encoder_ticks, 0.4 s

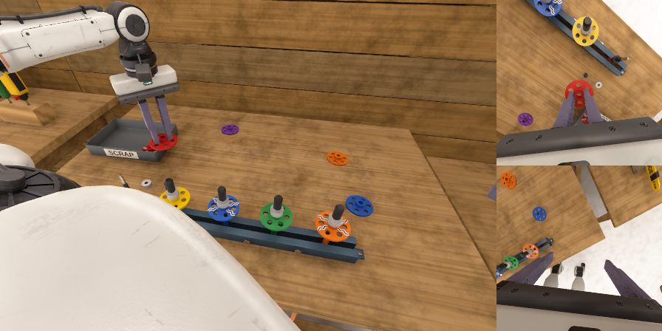R joints 117 15 -98 71 -65 98 -124, 503 -70 293, 0 0 -100, 0 -100 0, 128. L joints 60 108 -58 101 99 -92 78, 282 589 168, 0 1 -100, -99 12 0, 23. Torso joints 339. Base. Head 49 42. Camera 125 63 514, 49 56 -67, 75 -66 0
3383,2222,934,2855,1309,3165,633,128,2734,3282,1392,3195,3173,1005,2935,23,339,0,0,2048,2605,2526

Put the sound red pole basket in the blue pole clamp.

3383,2222,934,2856,1309,3165,633,128,2795,3509,1308,3398,3249,1052,2913,0,338,0,0,2048,2605,2526
